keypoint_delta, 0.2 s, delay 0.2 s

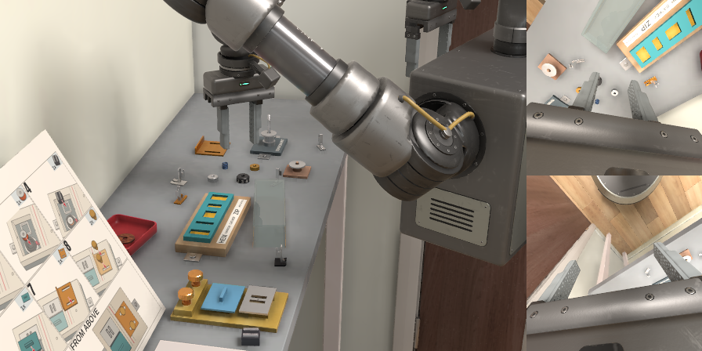R 301 511 1555, 0 100 0, -61 0 -79, 110. L -44 589 1386, -1 100 0, -91 0 -41, 44. Base. Camera 1562, 0 43 90, 100 1 0

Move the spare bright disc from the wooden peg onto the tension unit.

R501500501499500499499500499 L578506566496500519506500483 B500500500
